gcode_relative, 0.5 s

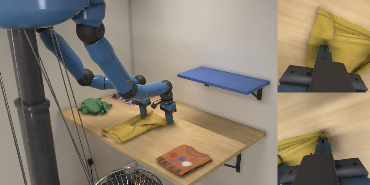R 612 -143 16, 14 0 -99, -13 -99 -2, 4. L 563 25 20, 10 -1 -99, 14 -99 2, 2. Base. Camera -616 -1298 815, 61 71 -34, 75 -66 -4

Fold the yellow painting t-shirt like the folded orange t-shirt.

T1 G91 G1 X1.5 Y0.3 Z3.2 A0.0 B0.0 C0.0 S0.6
T2 G91 G1 X0.8 Y5.2 Z12.0 A0.0 B0.0 C0.0 S0.0
